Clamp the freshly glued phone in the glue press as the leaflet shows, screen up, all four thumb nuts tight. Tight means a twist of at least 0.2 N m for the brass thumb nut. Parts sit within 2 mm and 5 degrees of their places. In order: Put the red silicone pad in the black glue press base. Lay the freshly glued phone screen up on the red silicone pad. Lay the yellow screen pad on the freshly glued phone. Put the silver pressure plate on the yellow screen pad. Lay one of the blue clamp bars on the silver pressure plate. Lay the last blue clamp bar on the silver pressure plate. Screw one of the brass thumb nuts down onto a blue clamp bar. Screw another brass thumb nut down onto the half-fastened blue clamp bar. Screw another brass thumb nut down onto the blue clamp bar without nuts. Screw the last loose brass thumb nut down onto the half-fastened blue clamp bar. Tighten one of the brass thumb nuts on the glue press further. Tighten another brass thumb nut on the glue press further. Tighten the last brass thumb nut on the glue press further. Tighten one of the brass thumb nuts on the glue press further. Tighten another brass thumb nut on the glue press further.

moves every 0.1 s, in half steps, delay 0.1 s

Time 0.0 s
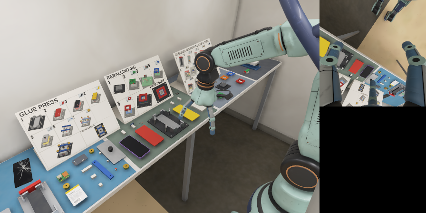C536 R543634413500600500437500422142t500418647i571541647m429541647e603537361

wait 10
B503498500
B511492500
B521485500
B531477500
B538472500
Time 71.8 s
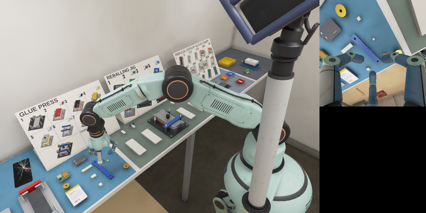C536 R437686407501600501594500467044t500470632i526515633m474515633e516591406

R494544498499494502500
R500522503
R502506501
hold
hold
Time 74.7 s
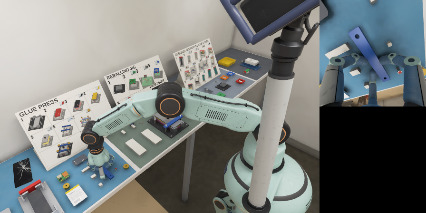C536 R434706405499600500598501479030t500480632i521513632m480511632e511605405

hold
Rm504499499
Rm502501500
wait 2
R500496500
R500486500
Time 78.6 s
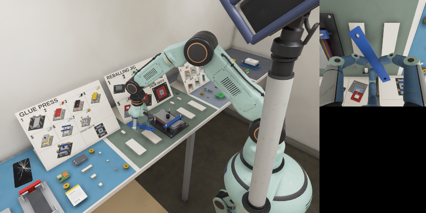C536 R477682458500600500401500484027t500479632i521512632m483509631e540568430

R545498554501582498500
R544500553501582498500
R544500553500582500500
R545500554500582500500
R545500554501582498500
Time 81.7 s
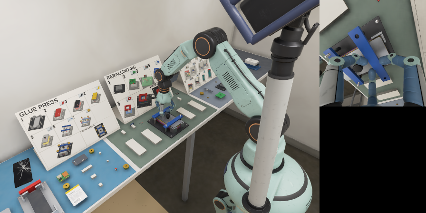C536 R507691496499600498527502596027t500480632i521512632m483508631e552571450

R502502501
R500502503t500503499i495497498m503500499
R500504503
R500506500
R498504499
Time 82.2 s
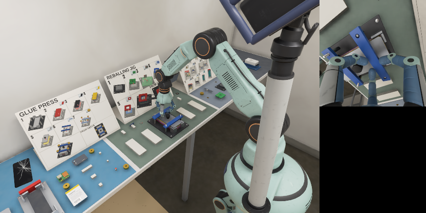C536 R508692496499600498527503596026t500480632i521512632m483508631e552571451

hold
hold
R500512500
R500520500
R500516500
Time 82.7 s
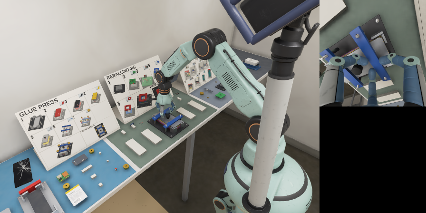C536 R508694496499600498527502596026t500480632i521512632m484508631e551572451

hold
R500502500
hold
Rt500501499
Ri497498499m501500500
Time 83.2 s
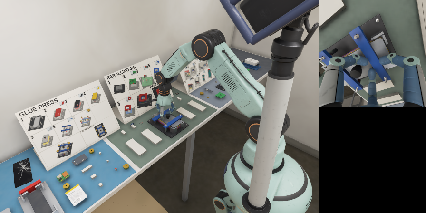C536 R508695496499600498527502596025t500481632i521512632m484508630e551573452

Rt500499500i500500501m499500500
Rt500498500i502501500m498501500
Rt500496500i504502500m496503500
Rt500492501i506503500m494505501
Ri506503500m494505501
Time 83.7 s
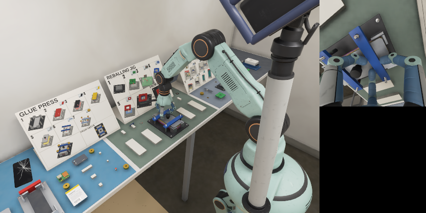C536 R508695496499600498527502596031t500477632i523513632m481509630e551573452

Ri505503501m496503502
Rt500499500i504503501m498502501
Ri503502501m499501501
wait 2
R500496500
R500474500i501500501
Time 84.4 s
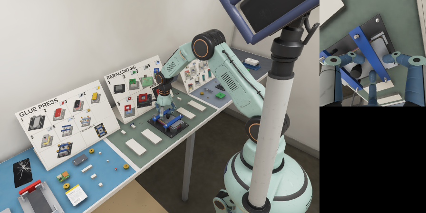C536 R508695496499600498527502596042t500472633i528516632m477513632e551573452

R498450496498496499500t500499500i499499500m498501500
R485440472500476500500i496498500
R467442443500454500500m499501500
R452464415502432501500
R442488398500418503500
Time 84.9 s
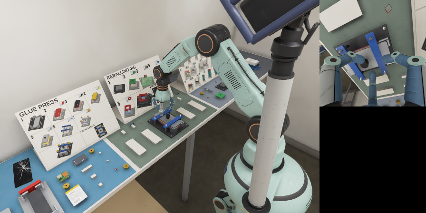C536 R504683490499600498509502600043t500471633i526515633m475514632e552566445

R438500390499410502500
R438502390500410500500
R438500390500410500500
R437500388499410502500
R439500389499412502500
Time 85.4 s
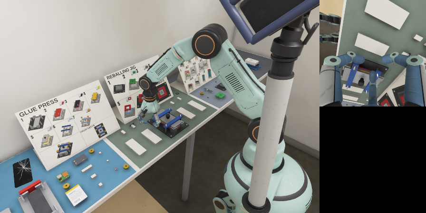C536 R488682460500600499433501574042t500471633i525515633m475515632e546563431

R440500390499412502500
R439500391499410502500
R438500390500410500500
R439502389500410500500
R443508394499414502500
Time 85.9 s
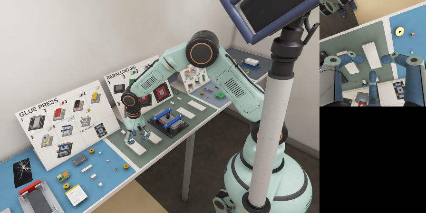C536 R472682430500600500400500498042t500471633i525515633m475515632e538565418

R453534413499430502500
R465560439500450500500
R480564466499472502500
R494550488499490502500
R502528501
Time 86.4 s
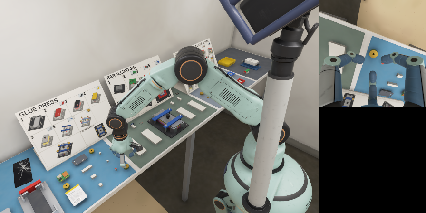C536 R461692409501600500417501444042t500471633i525515633m475515632e527574409

hold
hold
hold
hold
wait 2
R501514498
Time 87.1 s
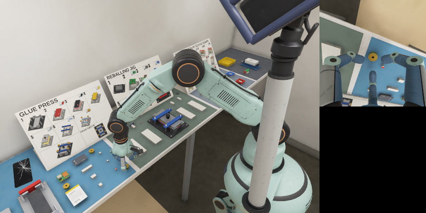C536 R461696409500600500418500443042t500471633i525515633m475515632e526576409

R500530497
R498534499
R500530500
R502528501
R500524500
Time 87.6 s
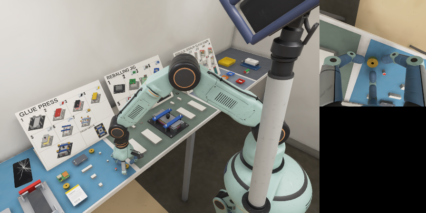C536 R461703409500600500418500443042t500471633i525515633m475515632e523580409

R500514500
hold
hold
Rt500505500i496497500m504498500
hold
Rt500505500i496497500m504497500
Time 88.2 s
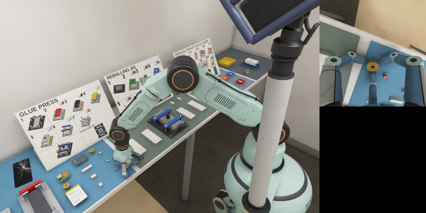C536 R461705409500600500417500443038t500474633i523514633m477514632e522582409

Rt500503500i495497500m504497500
Rt500503500m504497500
Ri495498500m504498500
Rt500503500i495498500m504498500
Rt500503500i495497500m504498500
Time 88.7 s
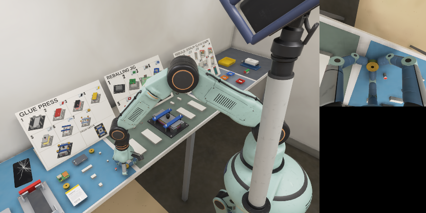C536 R461705409500600500418500443025t500479633i517510633m482510633e522582409

Rt500504500i500500499m501500500
Rt500501499i497498498m503499498
Rt500503497i494496495m506497496
Rt500505496i490494494m509494494
Ri490495494
hold
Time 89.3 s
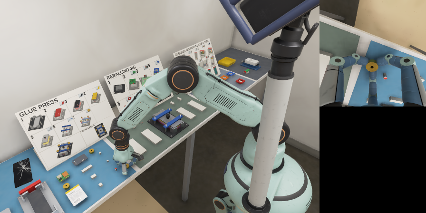C536 R461705409500600500417500443021t500480632i515509632m484509632e522582409

Rt500504497i493496496m507496496
Rt500503498i495497497m505497497
hold
hold
R500478500
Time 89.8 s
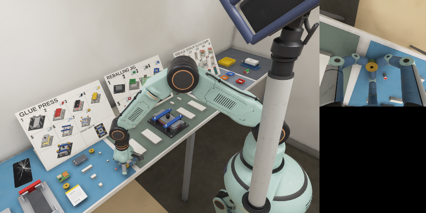C536 R461705409500600500418500443021t500480632i515509632m484509632e522582409

R500454500
R502426501
R505408506500496500500
R525414530500484500500
R549434559500474500500t500504497i494496496m506497496
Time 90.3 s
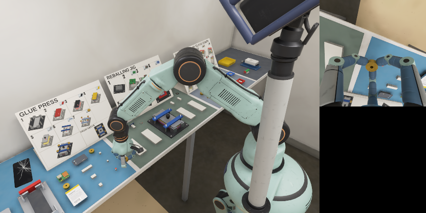C536 R462691410500600500418500443021t500480632i515509632m484509632e528573409

R566462580498464499500t500505498i493496496m507496496
R573488588500458497500t500506497i492495495m508496495
R575500592501458498500
R577500593501458498500
R578498591501458498500m507495495
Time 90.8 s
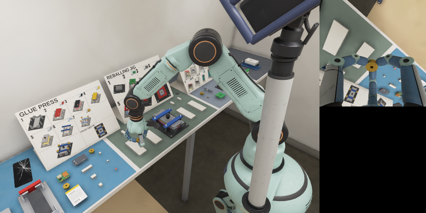C536 R479682431499600500442499419021t500480632i515508632m485509632e542561418

R578500591500456500500
R578500591500456500500
R575500592501458498500
R571502587501460498500
R565504575501464498500
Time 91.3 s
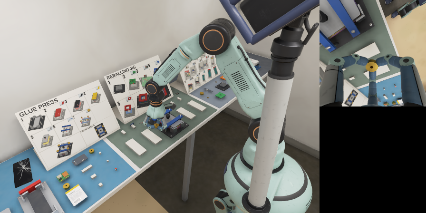C536 R499682456499600499478499402021t500480632i515508632m485508631e552557429

R547512555503474500500
R528518534503484500500
R511512515501492498500t500505497i494496496m506496496
R502504504t500504498i495497497m504497498
hold
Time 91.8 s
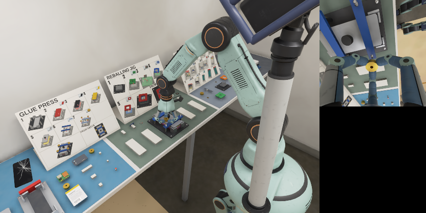C536 R510685469500600500500500400021t500480632i515508632m484508631e556557435

R501500498
hold
hold
hold
R500508500
R501516498
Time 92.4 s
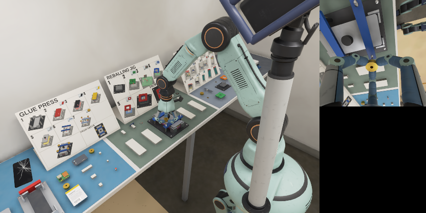C536 R510685469500600500499500400021t500480632i515508632m484508632e556557435

R501522498
R500522500500498500500
R500516500500492500500
R500510500500484500500
R500506503500472500500
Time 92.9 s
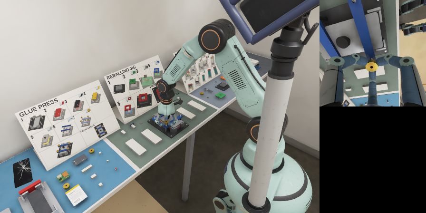C536 R510690469500600500502500400021t500480632i515508632m484508632e553560436

R500504503500464500500
R500502500500460500500
R501500498500458500500m506496496
R503500500500458500500t500505497i493496496m507495495
R503500502500460500500t500506497m508495495
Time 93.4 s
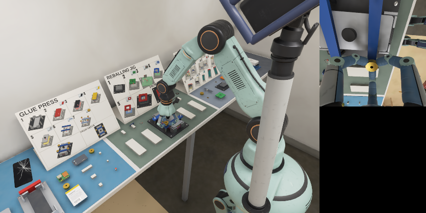C536 R510691469500600500535500406021t500480632i515508632m484508632e553560437

R500502503500464500500
R499502502499468502500i493495496
R500506500499478502500
R500510500500488500500t500505497i494496496m506496496
R500508500t500504498i495497497m505497497
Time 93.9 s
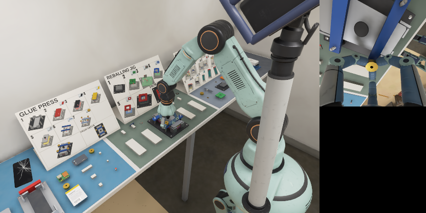C536 R510692469500600500562500421021t500480632i515508632m484508632e553561437

R500502500500498500500
Rt500504498i495496497m506496496
Ri496497497m505496497
R500502500500508500500
R500502500500550500500i495496497
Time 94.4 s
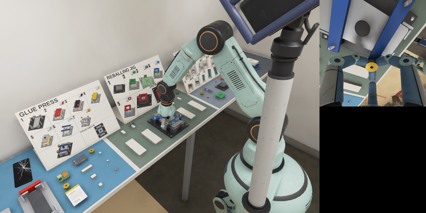C536 R510692469500600500564500423021t500480632i515508632m484508632e552561438

R500502500500594500500i494496497m506496496
R499502502500616500500t500505497i493496496m507495495
R499502502500618500500t500506497m508494495
R499502502500618500500i492495495m508494494
R499500502500618500500
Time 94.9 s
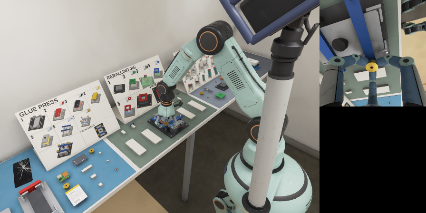C536 R510693469500600500488500401021t500480631i515509632m484509632e552561438

R499500502500618500500
R500502503500620500500
R502502501500620500500
R502500501500620500500
R502500501500620500500
